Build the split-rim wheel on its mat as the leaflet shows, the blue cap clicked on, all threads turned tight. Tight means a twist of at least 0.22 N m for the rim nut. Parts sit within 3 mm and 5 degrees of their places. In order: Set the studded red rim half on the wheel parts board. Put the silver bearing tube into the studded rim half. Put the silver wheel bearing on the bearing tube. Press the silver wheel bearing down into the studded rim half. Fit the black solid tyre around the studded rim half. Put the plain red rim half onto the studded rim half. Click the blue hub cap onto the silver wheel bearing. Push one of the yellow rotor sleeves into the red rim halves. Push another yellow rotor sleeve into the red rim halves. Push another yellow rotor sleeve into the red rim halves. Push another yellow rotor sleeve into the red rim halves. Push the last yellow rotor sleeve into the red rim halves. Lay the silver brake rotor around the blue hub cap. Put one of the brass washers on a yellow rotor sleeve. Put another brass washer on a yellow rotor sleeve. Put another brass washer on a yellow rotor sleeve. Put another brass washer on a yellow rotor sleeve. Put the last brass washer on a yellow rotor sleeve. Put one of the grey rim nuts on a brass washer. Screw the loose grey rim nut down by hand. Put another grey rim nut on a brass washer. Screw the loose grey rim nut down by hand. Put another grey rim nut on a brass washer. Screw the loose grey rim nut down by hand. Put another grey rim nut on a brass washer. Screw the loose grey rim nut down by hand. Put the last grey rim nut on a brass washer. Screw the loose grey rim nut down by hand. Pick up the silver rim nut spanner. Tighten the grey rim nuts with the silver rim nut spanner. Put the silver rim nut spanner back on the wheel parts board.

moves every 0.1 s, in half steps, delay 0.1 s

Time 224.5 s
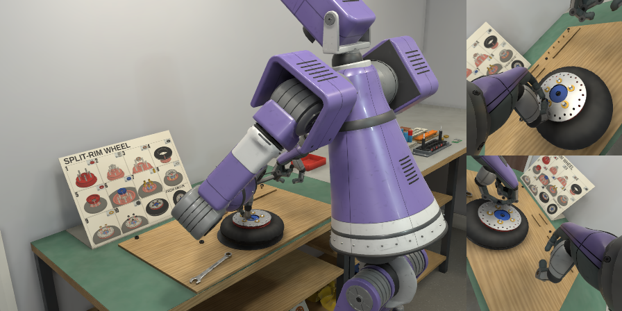C518 R539651616500600500404500527012t518527606i517566608m506543574r490540566e632579629 L501662579500600500540500408002t518466606i518442608m507455565r490459558e480618487

Le560542485
L500500500e560540488
Le546528493
hold
hold
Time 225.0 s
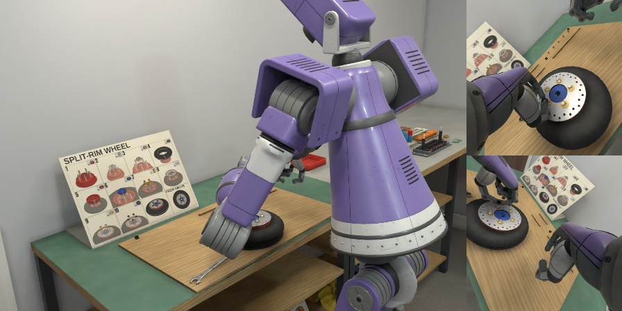C518 R539651616500600500404500527012t518527606i517566608m506543574r490540566e632578629 L501662579500600500540500408002t518466606i518442608m507455565r490459558e492626484

hold
L500506500
L499510499
L499512499
L500510500
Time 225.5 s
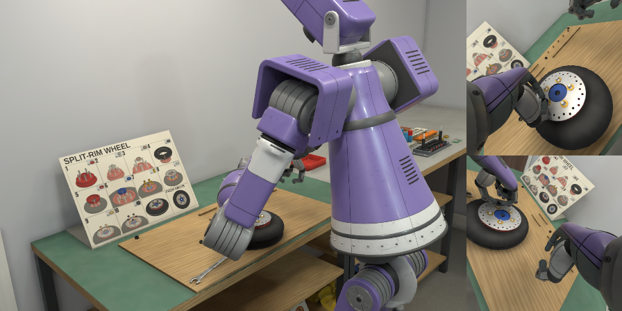C518 R539651616500600500404500527012t518527606i517566608m506543574r490540566e632578629 L500664579500600500540500408002t518466606i518442608m507455565r490459558e492626483

hold
hold
L500502500500522500500t499496498i501506497m500500499r500499500
L501502501500548500500t499494497i501508496r500499499
L500502503500572500500t500493497i502508496
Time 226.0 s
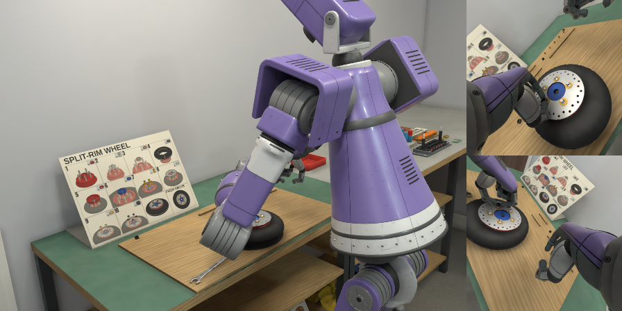C518 R539651616500600500404500527012t518527606i517566608m506543574r490540566e632578629 L501664579500600500525500403002t517466606i518442608m507455564r490458557e488624482

R500500500 L500502503500590500500m500500499r500499499
L500502503500598500500
L501502501499598499500
L501502501499598499500
L501502501500600500500
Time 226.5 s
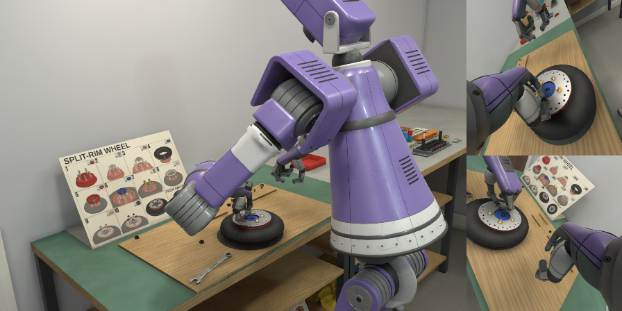C518 R539651616500600500404500527012t518527606i517566608m506543574r490540566e632578629 L501664580500600500444500417002t517466606i520443608m507455564r490457556e471609489

L501502501500600500500
L503502500499598499500
L503502500499600499500
L503502500500600500500
L501502499500598500500
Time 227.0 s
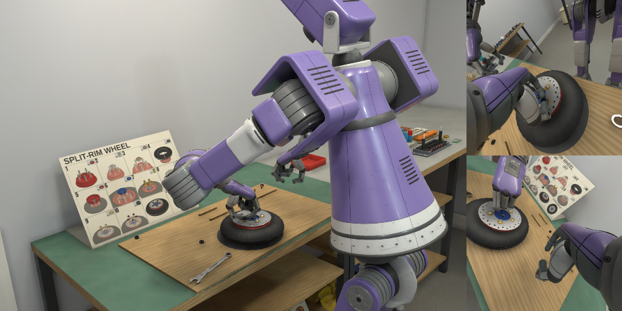C518 R539651616500600500404500527012t518527606i517566608m506543574r490540566e632578629 L502664580500600500400500493002t517466606i520442608m507455564r490457556e470604510

L501500499500598500500
R500500500 L501500499499598501500
L501500499499594501500
L501500499499558501500
L500500500
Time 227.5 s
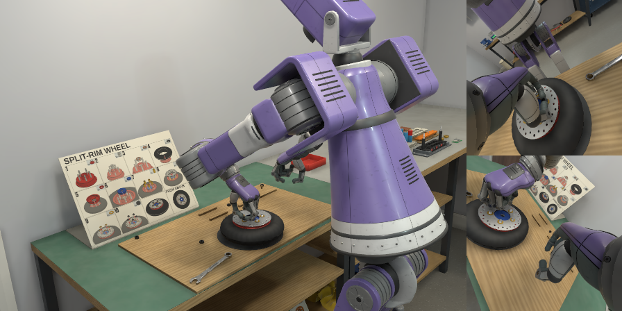C518 R540651616500600500404500527012t518527606i517566608m506543574r490540566e632578629 L502664579500600500425500566002t517466606i520443608m507455564r490457556e476601529

L500500500500504500500
hold
hold
L500502500501498499500t501495498i501506497m500500499r500500499
L497502500504498496500t500498499i500502499m500500499r500500499
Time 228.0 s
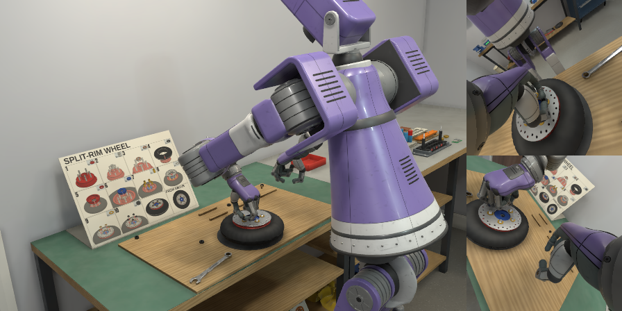C518 R540651616500600500404500527012t518527606i517566608m506543574r490540566e632578629 L502664579501600500426500567002t517466606i520443608m507455563r490457556e476601529

L497500500513500488500t500501500i500499500m500500501r500500501
L496502498519494482500t500502500m500500501r500500501
L497502500509456483500t500503500i500498500
L499502501496416487500t500503500i500498500e482518430
L499500501492396488500i500498500
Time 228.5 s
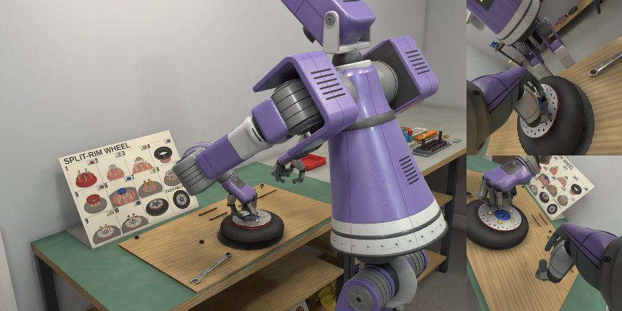C518 R539651616500600500404500527012t518527606i517566608m506543574r490540566e632578629 L502665580510599510409505541006t517469606i520440608m507455564r490457557e472604518

L497500500491392490500t500500501
L497500500489390488500t500499500
L497500500489390488500e494512399
L499500499489390488500i499499500m500501502r500501502
L499500499491390487500m500501505r500502505
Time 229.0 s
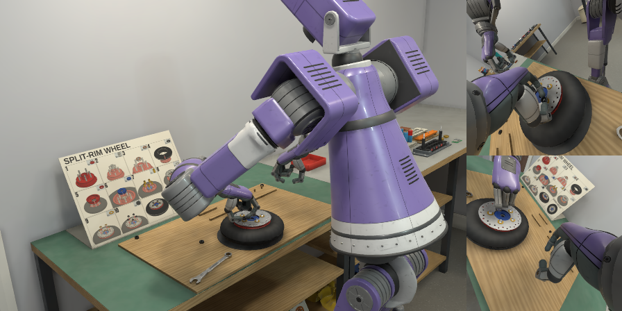C518 R539651616500600500404500527012t518527606i517566608m506543574r490540566e632578629 L501665580509599509418513445007t517469606i519438608m507455564r490457557e470608493

L501500499492394488500m500501506e537534417
L503500500492396488500m500500505r500501504e572564428
L503502497491392490500m500500504r500501503
L501500499489392491500i499500499m499500503r500501503e603574467
L500498500489390491500m499500503r500500503
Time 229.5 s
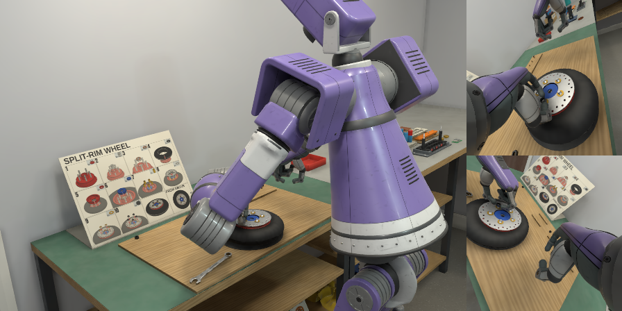C518 R540651616500600500404500527012t518527606i517566608m506543574r490540566e632578629 L501665579511599509499510400006t517469606i518438608m507456572r490460564e487622477

L499500499489386491500r500500502
L499500499489390491500
L501500499489394491500m500500501
L501500499493428495500
hold
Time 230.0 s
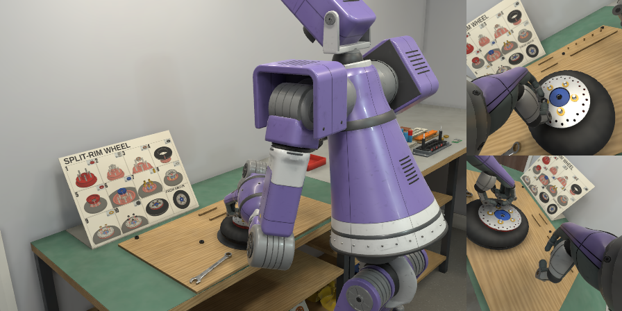C518 R540651616500600500404500527012t518527606i517566608m506543574r490540566e632578629 L501665579511599511579498438006t517469606i518437608m506457574r490460566e519636485

hold
L500500500499500501500
hold
Lt500498500i500502500
L501500501500504500500t500495500i500505500
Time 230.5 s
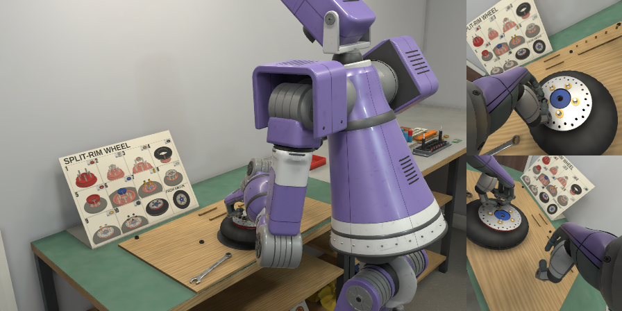C518 R540651616500600500404500527012t518527606i517566608m506543574r490540566e632578629 L501665579510599510580499440006t517468606i518438608m506457574r490460566e520636485

L500500500500508500500i501505500
L500500500501522501500t500501500i501505500
L499500501504540504500i500501500
L499500501507568507500t500498498i500503498m500500499
L499500501510592507500t501493497i501506496m500500497r500500497
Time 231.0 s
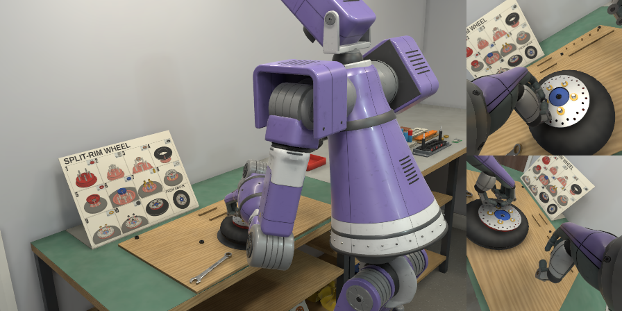C518 R540651616500600500404500527012t518527606i517566608m506543574r490540566e632578629 L501665579509599510558503418003t517467606i518441608m506457574r490460566e510633480

L500500500511600509500t501491496i502509495
L500500503511604509500m500500497r500500497
L501500501511604509500t501491496m500500497r500500497
L499500501511604509500i501509496m500500497
L499500501511602509500t501491496m500500497r500500497
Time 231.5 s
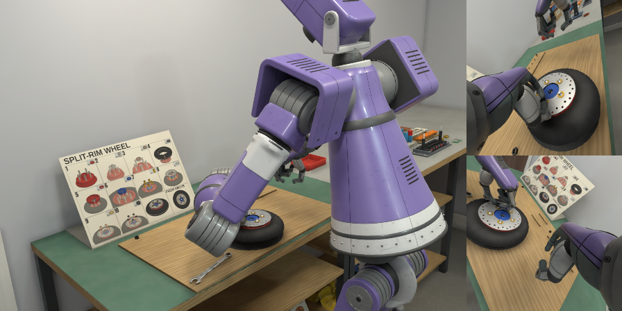C518 R539651616500600500404500527012t518527606i517566608m506543574r490540566e632578629 L501665580509599510469512406001t518466606i519443607m506457569r490460561e479616479

L499500501511606509500m500500497r500499497
L499498501511606509500
L501498501511606509500m500500497r500499498
L501500501509604510500
L501500501509606510500m500499498r500499498
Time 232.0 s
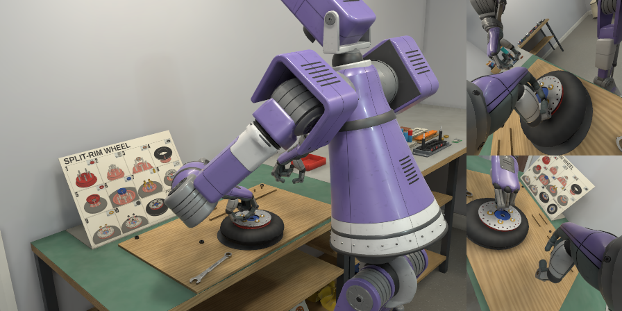C518 R540651616500600500404500527012t518527606i517566608m506543574r490540566e632578629 L502665580510599511405512472001t518465606i518442608m506456565r490458557e472610499

L501498501509606510500
L500498500509606510500
L500498500508604512500
L500498500508600512500m500499499r500499500
L500498500505568509500
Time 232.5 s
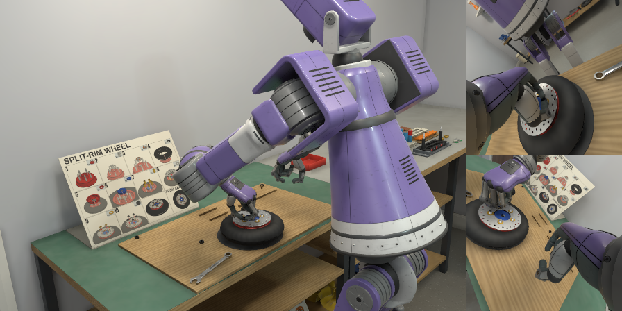C518 R540651616500600500404500527012t518527606i517566608m506543574r490540566e632578629 L502665579511599510421502562001t518465606i518442608m506455564r490457556e475605522

hold
L499498501501506501500
hold
hold
L499498501499496501500t499493496i501507496
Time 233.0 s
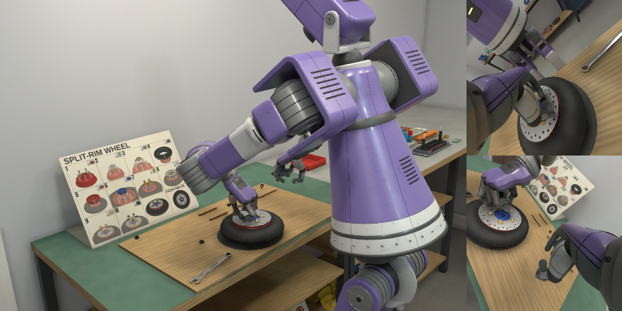C518 R539651616500600500404500527012t518527606i517566608m506543574r490540566e632578629 L502665579511599510429500571002t519466607i518442608m506455563r490457556e475604524

L499498501497486500500t500497499i501503499
L497498503496452496500t500501500i500499500
L497500503492414491500i500499500
L497502500491394490500t501502500i500498500e483522417
L499500501489392488500t501503500
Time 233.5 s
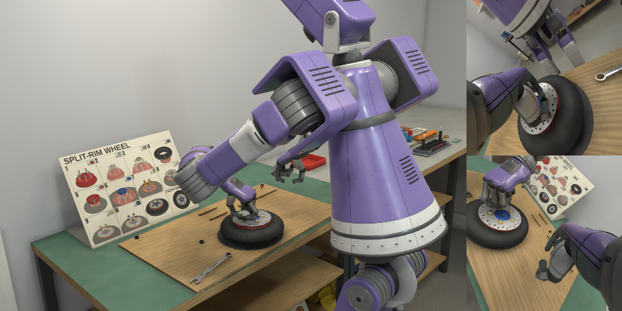C518 R539651616500600500404500527012t518527606i517566608m506543574r490540566e632578629 L502665580510599510403507524004t518467607i518440608m506455563r490457556e473607513

L499500501489392488500t500503500i499498499
L497502500489390488500
L499502499491392490500t499500500
L499500499491392490500i500499500m500501505r500502504
L501500499492394488500m500501506r500503506
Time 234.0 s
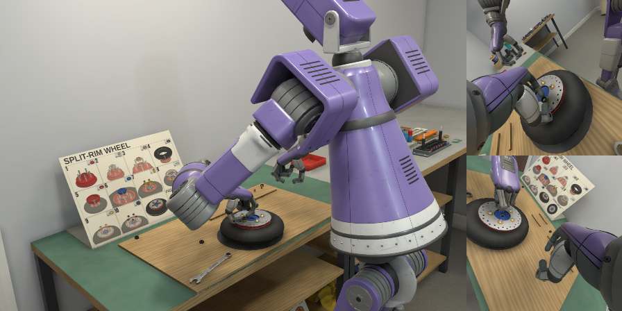C518 R539651616500600500404500527012t518527606i517566608m506543574r490540566e632578629 L501665580509599509428513432008t518469607i518438607m506455564r490457557e474612488

L501500499492396488500m500500506r500503507e545536431
L503500497491396490500m500500506r500501506
L501500499491394490500m500501505e595568464
L500500500491392490500m500501504
L499502499489390491500r500500501
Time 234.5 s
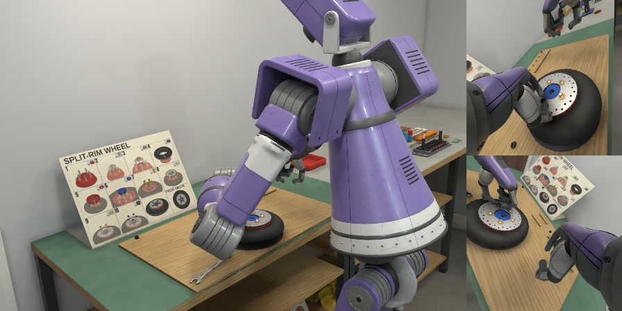C518 R539651616500600500404500527012t518527606i517566608m506543574r490540566e632578629 L501665579511599510515508401007t518469607i518437608m506457573r490460565e492625476

L499500499488388492500
L500500497488394492500m500500501
L501500499492428494500
hold
hold
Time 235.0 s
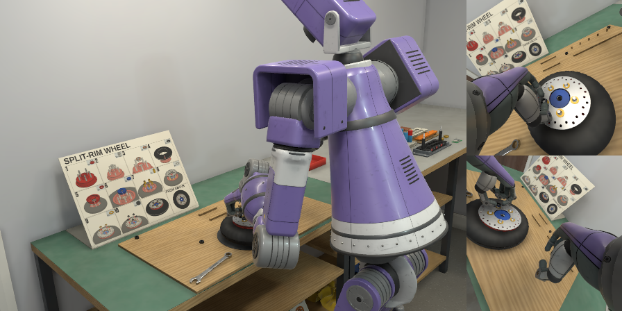C518 R540651616500600500404500527012t518527606i517566608m506543574r490540566e632578629 L501665579511599511577499436007t518469607i518437608m506457574r490460566e518636484

L501502499499500501500
hold
Lt500498500i500502500
L500500500500504500500t500495500i501505500
L500500500500510500500
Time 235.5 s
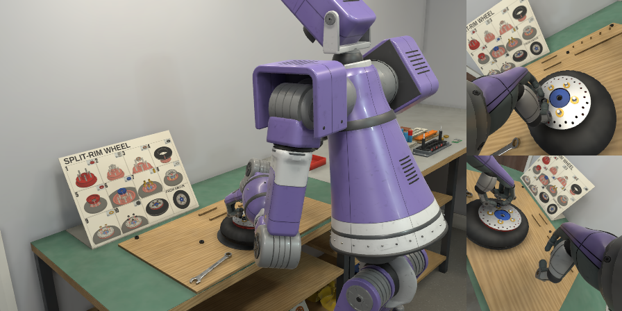C518 R540651616500600500404500527012t518527606i517566608m506543574r490540566e632578629 L501665579510599510576499435004t518467607i518439608m506457574r490460566e518636484

L499500501503522503500i501505500
L499500501504540504500t500501499i500501499
L499500501507566507500t500497497i500504497m500500498r500500499
L499500501508588509500t500493495i501507495m500500497r500500497
L499500501511600509500t500491495i501508496m500500497
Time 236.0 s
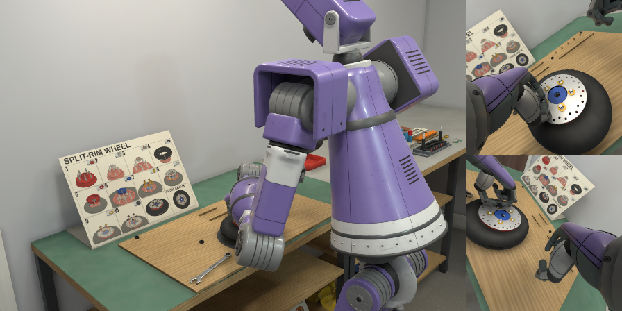C518 R540651616500600500404500527012t518527606i517566608m506543574r490540566e632578629 L501665579509599510538505408003t518467606i518442607m506457573r490460565e502630478

L499500501511602509500t501490495m500500497r500500497
L499500501511602509500i502509496m500500497r500500497
L497500503510600507500t501491496m500500497
L497500503510600507500m500500497r500500497
L497500503511602509500
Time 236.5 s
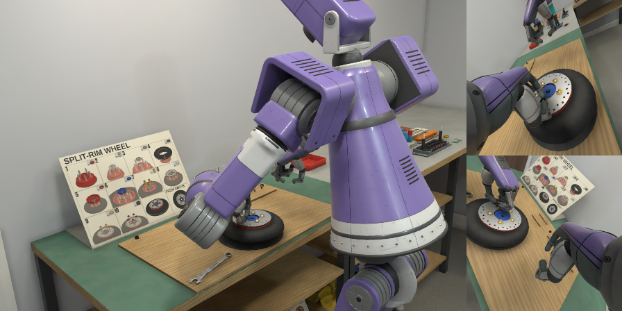C518 R540651616500600500404500527012t518527606i517566608m506543574r490540566e632578629 L501665579510599509449513415002t518466606i519442607m506457568r490460560e476613483

L500500503511602509500m500500497r500499497
L500500503511604509500
L500500503511604509500m500500497r500499498
L500500503509604510500
L501500501509604510500
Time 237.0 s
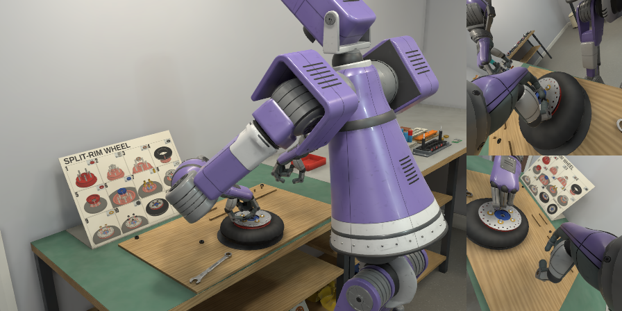C518 R540651616500600500404500527012t518527606i517566608m506543574r490540566e632578629 L502665579510599510401511491002t518466606i519442607m506456564r490459557e472609504

L501500501509602510500m500499499r500499499
L501500501511602512500
L501500501509598510500
L500500503504566507500
L500500503501528504500
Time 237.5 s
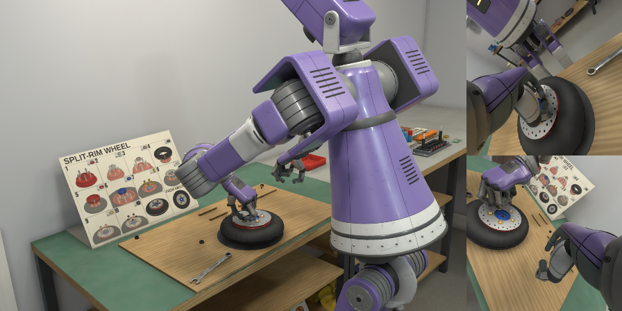C518 R540651616500600500404500527012t518527606i517566608m506543574r490540566e632578629 L502665579511599510426501567002t518466606i519442607m506456563r490458556e475604523

hold
hold
L500500503500496500500t500495498i500505498
L500500503499486499500t500499500i500501500
L500500503496452496500t500501500i500499500
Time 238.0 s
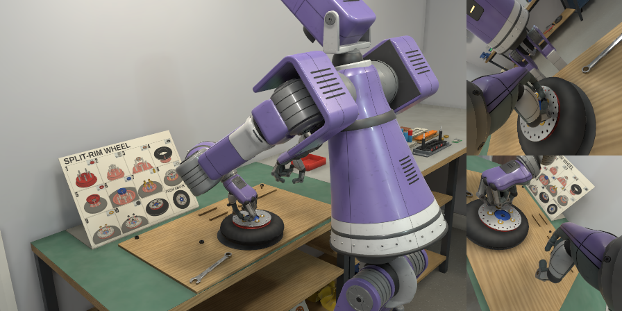C518 R540651616500600500404500527012t518527606i517566608m506543574r490540566e632578629 L502664579510599510425501566002t518466607i519442608m506456563r490458556e475604523

L498500504492414491500t500502500i500498500
L497502503489396488500t500503500i500498500e486522420
L497502500489392488500
L497500500489392488500i500499500
L499500499489392488500
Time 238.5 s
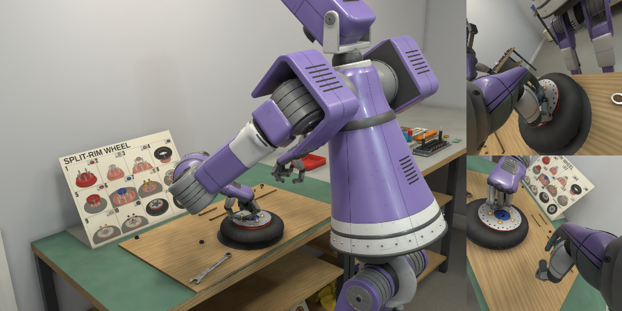C518 R539651616500600500404500527012t518527606i517566608m506543574r490540566e632578629 L501665580510599510402511483006t518469607i519439608m506456563r490458556e473610502

L499500499489392488500
L499502499491392490500i500499500m500500502r500501502
L500502500491394490500i499499500m500501506r500501505
L503500500492396488500m500500506r500501505e548538431
L503500500491396490500m500501505r500501505
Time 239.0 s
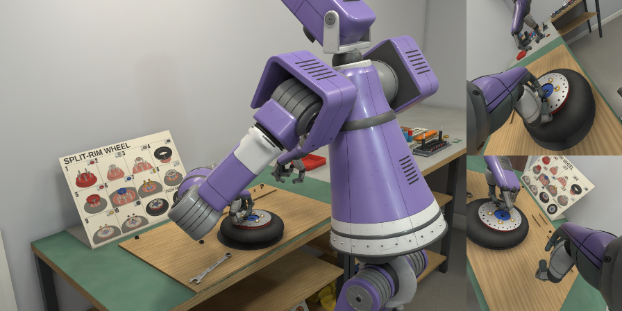C518 R539651616500600500404500527012t518527606i517566608m506543574r490540566e632578629 L501665580510599509460513409007t518469607i518438608m506456568r490459560e478615481

L501500499491392490500m500500504r500501504e599570463
L500498500490392493500m500500504r500501504
L500500497489390491500r500500503
L499500499489390491500m500500502
L499500499489394491500r500500501
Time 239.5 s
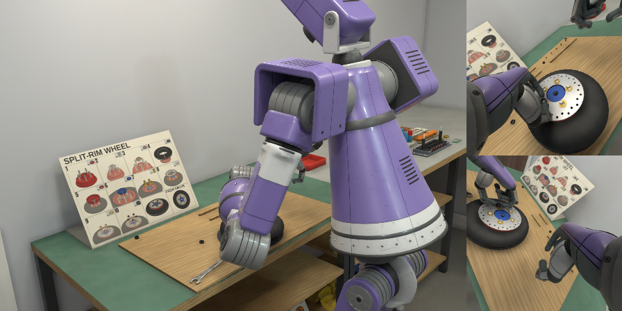C518 R540651616500600500404500527012t518527606i517566608m506543574r490540566e632578629 L501665579511599511553503415007t518469607i518438608m506456573r490460565e508633479

L500500497492428494500m500500501
L501500499494472500500
hold
hold
L501500501501504501500t499498500i500502500
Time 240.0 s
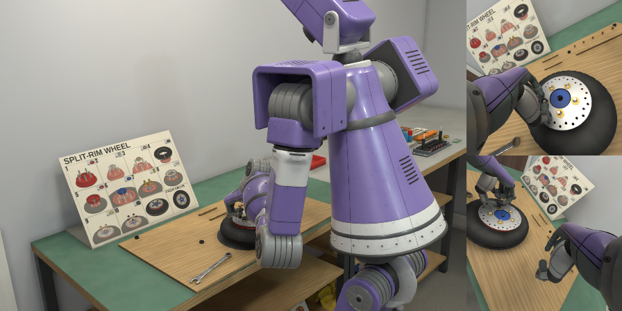C518 R539651616500600500404500527012t518527606i517566608m506543574r490540566e632578629 L501665579510599510578498437007t518469607i518438608m506456574r490460566e520636485

L501500501501510501500t499495500i500505500
L500500500503526503500
L500500500504544504500t500499500i501505500
L499502501507568507500t500501499i500501499
L499502501508588509500t501498497i501504497m500500499r500500499
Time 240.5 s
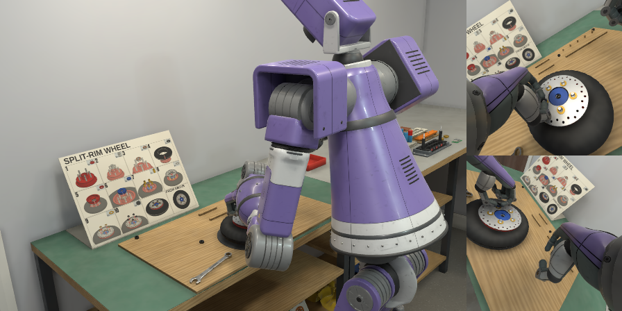C518 R540651616500600500404500527012t518527606i517566608m506543574r490540566e632578629 L501665579510599510554504416003t518467607i518442608m506456574r490460566e509633480

L497502500508600509500t501493496i501507496m500500497r500500497
L499500501511604509500t501490496i502508496
L499500501511602509500t500491496m500500497r500500497
L497500500511602509500t500490495i502509495m500500497r500500497
L497500503510600507500m500500497
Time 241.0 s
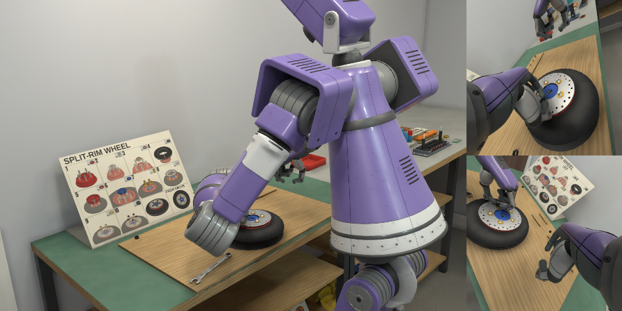C518 R539651616500600500404500527012t518527606i517566608m506543574r490540566e632578629 L502665579509599510465512407002t518466606i520442608m506456570r490460562e479616480

L497500503511600509500m500500497r500500497e459470565
L497500503511602509500
L498500504511604509500m500500497r500499497
L498500504511602509500
L498498504511604509500t500491496m500500497r500499498
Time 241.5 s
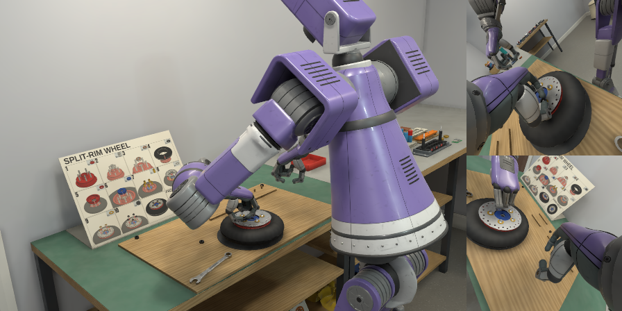C518 R540651616500600500404500527012t518527606i517566608m506543574r490540566e632578629 L502665579510599510405512473002t518466606i520442608m507456566r490459558e473611499

L500498503509604510500
L501498504511604512500m500499498r500499499
L501500504509602510500
L501498504509596510500
L501498504505564506500r499499499
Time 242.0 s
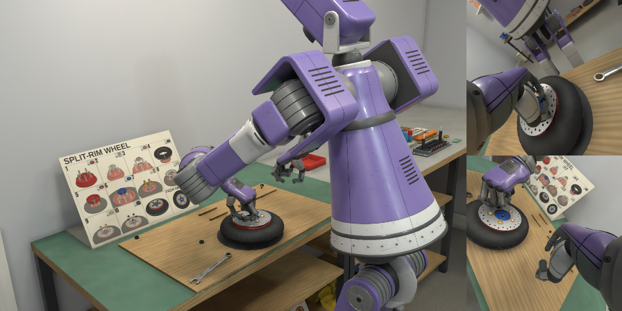C518 R539651616500600500404500527012t518527606i517566608m506543574r490540566e632578629 L502665579510599510419502559002t518466607i520442607m506455563r490458556e475605521

hold
L501500504501506501500
hold
hold
L501500504499496499500t500493496i500507497
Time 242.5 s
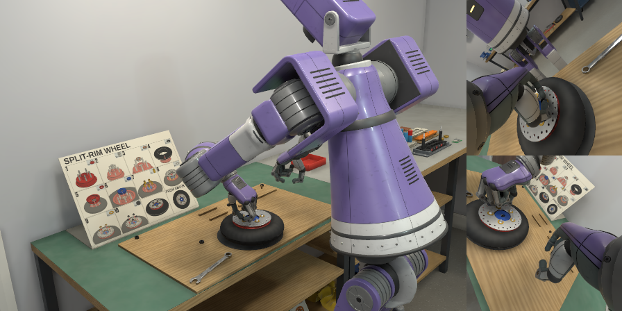C518 R539651616500600500404500527012t518527606i517566608m506543574r490540566e632578629 L502665579510599510427500568002t518466607i520442607m506455563r489457555e476605523

L501500504499486499500t500498499i500502499
L500500506496450496500t500501500i500499500e491506470
L500500506492414491500t500502500
L499500501489398488500t500503500i500498500
L497500500489392488500t500503500
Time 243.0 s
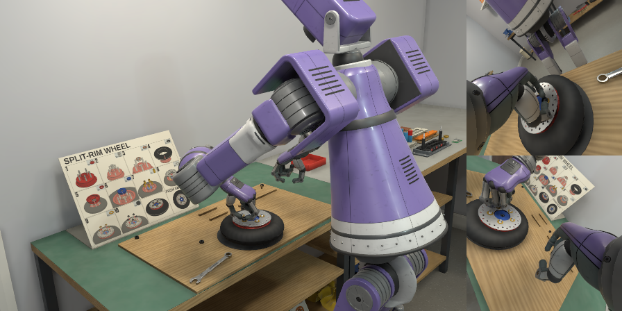C518 R540651616500600500404500527012t518527606i517566608m506543574r490540566e632578629 L502665580510599510403508522005t518468606i519441607m506455563r489457555e474608512

L497500500489390488500i500498500
L497500500489390488500t500500501e497516399
L497500500491394490500t500499500i500499500m500500502r500501502
L499500499491392490500i499499500m500501506r500501505
L501500499492394488500r501502508
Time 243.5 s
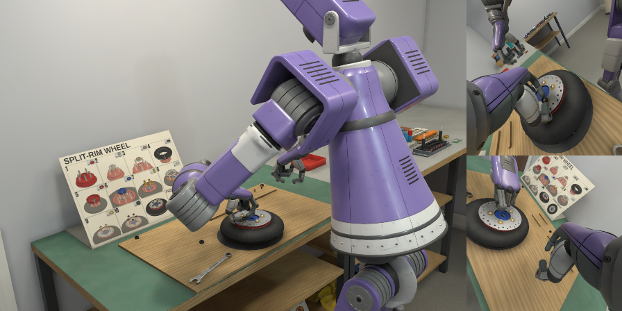C518 R539651616500600500404500527012t518527606i517566608m506543574r490540566e632578629 L501665580509599509430513430006t518469607i519438608m506456565r489458557e474612488

L503500497492396488500m500500506r501502507e555542433
L501500499491396490500m500500506
L501502499491392490500r500500503e605572466
L500500500491392490500r500500502
L499500499489388491500
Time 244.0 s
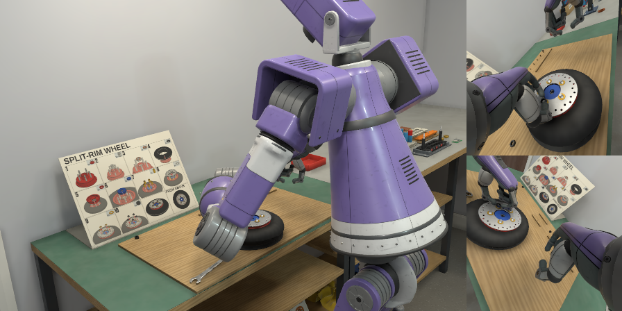C518 R539651616500600500404500527012t518527606i517566608m506543574r490540566e632578629 L501665579511599510518508402006t518468606i518438608m506456574r490460565e495626476

L499500499488388492500
L500500497488396492500
L500500497492428494500
L501500499496472498500
hold
